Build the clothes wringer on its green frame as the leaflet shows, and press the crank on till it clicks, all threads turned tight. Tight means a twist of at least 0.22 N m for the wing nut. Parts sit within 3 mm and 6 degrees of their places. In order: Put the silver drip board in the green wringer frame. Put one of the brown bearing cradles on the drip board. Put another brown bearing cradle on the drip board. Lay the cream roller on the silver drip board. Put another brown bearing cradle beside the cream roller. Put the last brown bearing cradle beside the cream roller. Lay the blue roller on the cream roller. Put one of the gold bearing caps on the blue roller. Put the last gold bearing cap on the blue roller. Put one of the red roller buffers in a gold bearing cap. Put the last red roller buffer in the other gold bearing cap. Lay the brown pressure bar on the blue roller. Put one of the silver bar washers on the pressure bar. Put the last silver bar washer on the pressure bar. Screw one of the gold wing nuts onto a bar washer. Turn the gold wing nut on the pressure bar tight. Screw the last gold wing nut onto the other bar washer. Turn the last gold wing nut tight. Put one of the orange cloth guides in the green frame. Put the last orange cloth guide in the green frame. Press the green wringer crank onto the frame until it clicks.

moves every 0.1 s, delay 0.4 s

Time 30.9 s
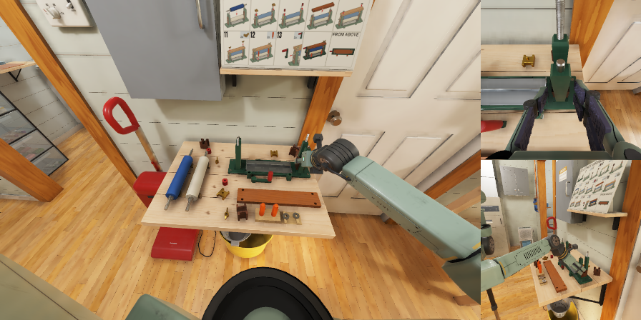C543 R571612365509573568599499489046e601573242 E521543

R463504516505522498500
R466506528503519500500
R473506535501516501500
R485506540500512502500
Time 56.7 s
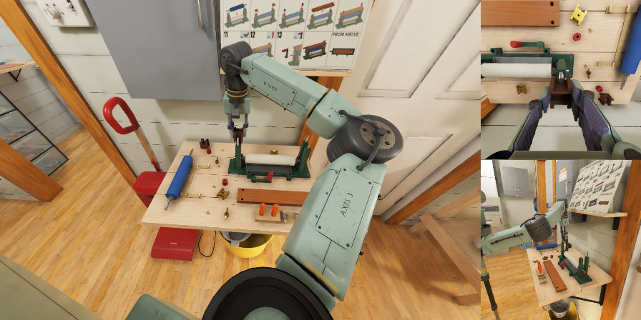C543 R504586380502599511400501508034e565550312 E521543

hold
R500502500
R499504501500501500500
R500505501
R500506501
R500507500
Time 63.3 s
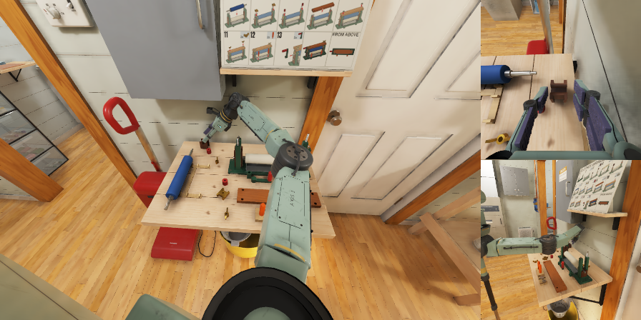C543 R464619419434575509513500599046e541581331 E521543

R498504500
hold
hold
R500499500500500500480
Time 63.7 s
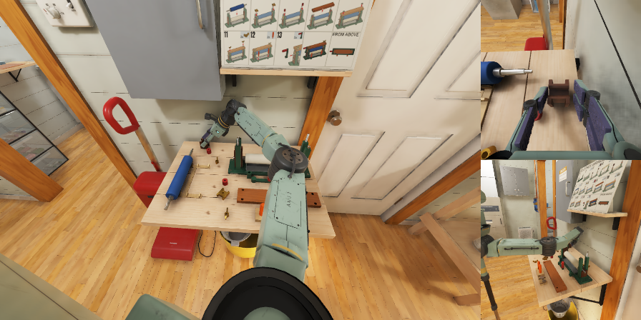C543 R462625419434575509513500599046e539585332 E521543

hold
hold
hold
hold
hold
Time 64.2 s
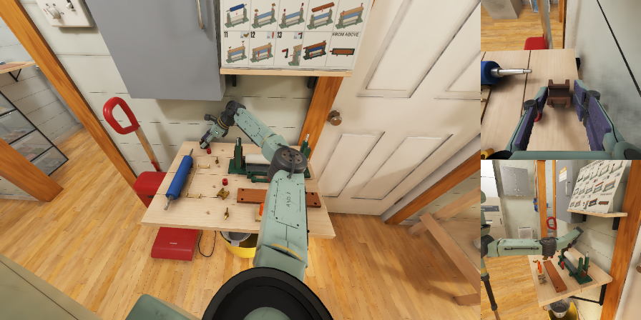C543 R461626419434575509513500599046e539585332 E521543

hold
hold
hold
hold
hold
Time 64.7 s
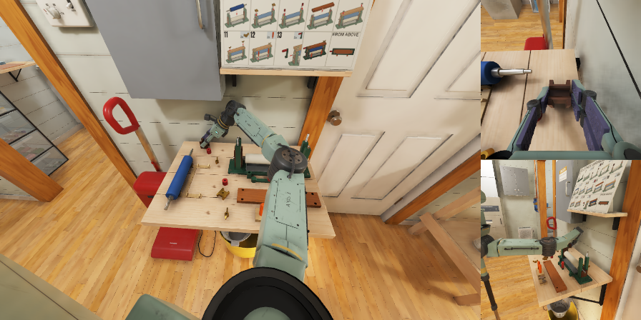C543 R461626419434575509513500599034e539585332 E521543

hold
R502490500500502499500
R506479499499504498500
R521472496497510497500
R538473492496516496500
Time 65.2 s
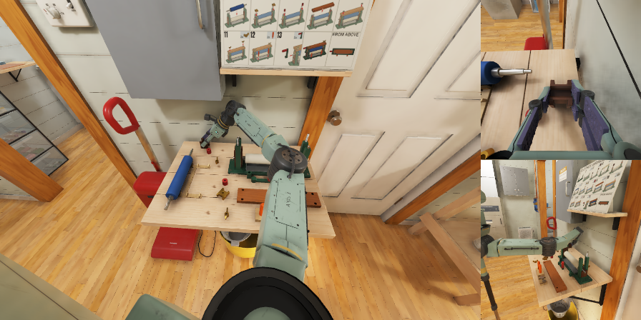C543 R461626419434575509513500599034e539585332 E521543

R551477488496518495500
R556481485496518495500
R559483483496519496500
R560483480496519496500
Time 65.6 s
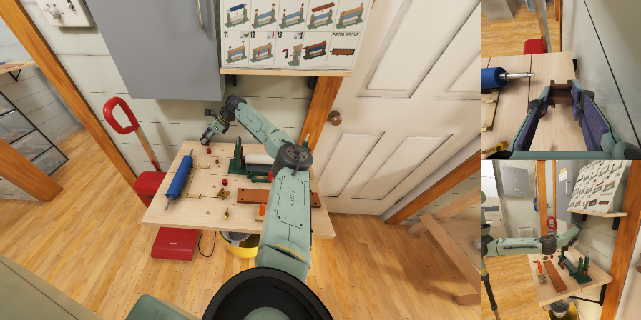C543 R465619419437577512521501598034e543580330 E521543

R559483479497518497500
R557483478498517497500
R558483477498518497500e533474457
R558481476499519497500
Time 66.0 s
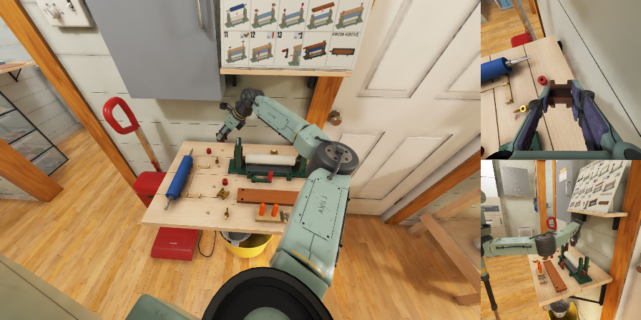C543 R488610412447581525547504588034e564571319 E521543

R556479476500519498500
R554478476500518498500
R553477475501518499500
R554474475502520499500
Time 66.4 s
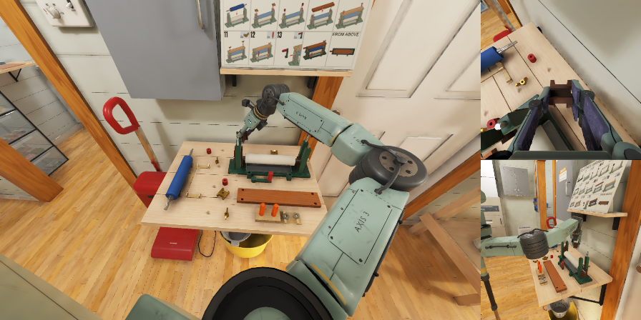C543 R512603403459584535569503572034e579561301 E521543

R552473475503520500500e514491455
R550471475503520500500e512496457
R550471475505521500500e510498457
R549470475506523500500e508499458
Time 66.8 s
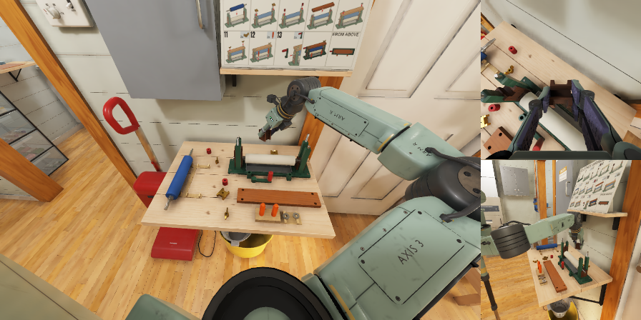C543 R536594392473585546586501550034e589551281 E521543

R540478479507522501500e505500464
R531488485507519502500
R518504492506514501500
R507516497503508500500
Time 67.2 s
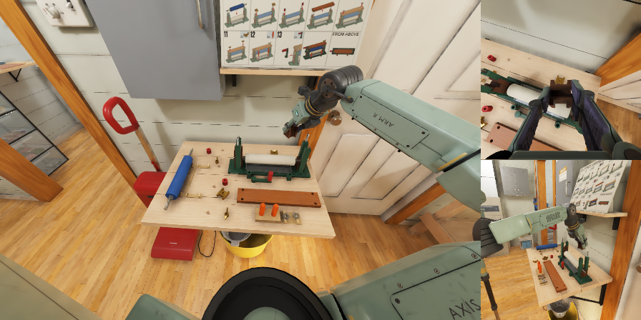C543 R557581380489582557598499522034e594548261 E521543

R502522500501503500500
R501521500
R500516500
R500510500
